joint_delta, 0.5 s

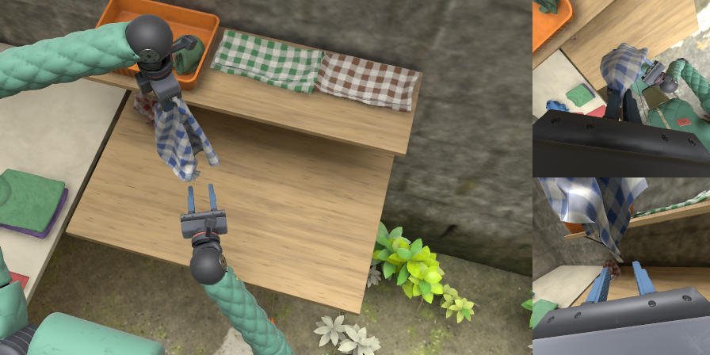R joints 19 11 -37 143 -9 -68 24, 608 32 296, 91 41 -4, 41 -91 0, 40. L joints 125 36 -88 101 123 -105 25, 649 98 603, 0 -1 -100, -70 -71 1, 8. Torso joints 653. Base. Camera -19 -317 1705, 45 13 -89, 28 -96 1

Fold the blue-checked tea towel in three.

R497486491497466492499500 L500500500500500500500499 B500500500
